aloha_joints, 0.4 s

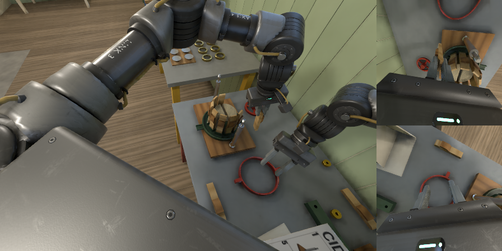R joints 94 23 -114 98 -60 33 -8, 421 -127 152, -49 25 -84, 15 97 19, 46. L joints 100 0 -102 80 -69 3 23, 576 -26 226, 17 -14 -98, -51 84 -21, 11. Torso joints 738. Base. Camera 114 33 683, 50 27 -82, 47 -88 0
[1.737, 0.008, -1.789, 1.400, -1.212, 0.057, 0.396, 0.10, 1.637, 0.403, -1.996, 1.705, -1.047, 0.572, -0.141, 0.42, 0.738, 0.000, 0.000, 0.000]

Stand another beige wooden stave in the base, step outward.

[1.776, -0.145, -2.125, 0.880, -1.218, 0.523, -0.088, 0.00, 1.620, 0.138, -2.013, 2.024, -1.046, 0.118, -0.099, 0.42, 0.738, 0.000, 0.000, 0.000]
